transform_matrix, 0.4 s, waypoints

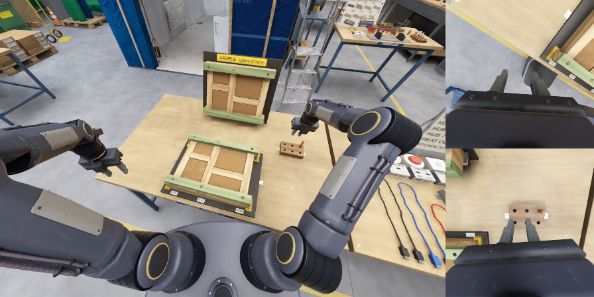R 617 -403 160, 27 -5 -96, -17 -99 0, 25. L 341 421 232, 0 0 -100, 20 -98 0, 51. Base. Head 0 53. Camera 47 0 773, 61 0 -80, 0 -100 0
right matrix: 0.947 -0.172 0.270 0.617 -0.166 -0.985 -0.046 -0.403 0.274 -0.001 -0.962 0.160; gripper: 0.025
left matrix: 0.980 0.201 -0.001 0.341 0.201 -0.980 -0.002 0.421 -0.002 0.002 -1.000 0.232; gripper: 0.051
base: 0.000 0.000 0.000
head: 0.000 0.918

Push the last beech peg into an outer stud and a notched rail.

right matrix: 0.937 -0.258 0.236 0.613 -0.249 -0.966 -0.066 -0.473 0.245 0.003 -0.969 0.133
left matrix: 0.980 0.201 -0.002 0.341 0.201 -0.980 -0.002 0.421 -0.002 0.002 -1.000 0.232
